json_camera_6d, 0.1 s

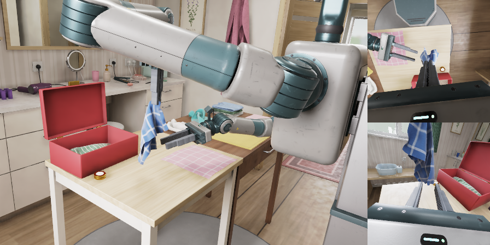R -67 79 1090, -88 29 -38, -46 -30 84, 38. L -93 -73 963, -8 95 30, -52 22 -82, 2. Base. Camera 534, 7 -95 -30
{"right": {"position": [-0.067, 0.079, 1.090], "rotation": [-0.130, -0.909, -0.395, -0.462, -0.297, 0.836], "gripper": 0.038}, "left": {"position": [-0.093, -0.073, 0.963], "rotation": [0.849, 0.221, -0.479, -0.522, 0.223, -0.823], "gripper": 0.002}, "base": [0.000, 0.000, 0.000]}

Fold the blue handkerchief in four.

{"right": {"position": [-0.084, 0.081, 1.081], "rotation": [-0.123, -0.915, -0.384, -0.438, -0.297, 0.848], "gripper": 0.038}, "left": {"position": [-0.093, -0.073, 0.963], "rotation": [0.850, 0.221, -0.479, -0.522, 0.222, -0.823], "gripper": 0.004}, "base": [0.000, 0.000, 0.000]}
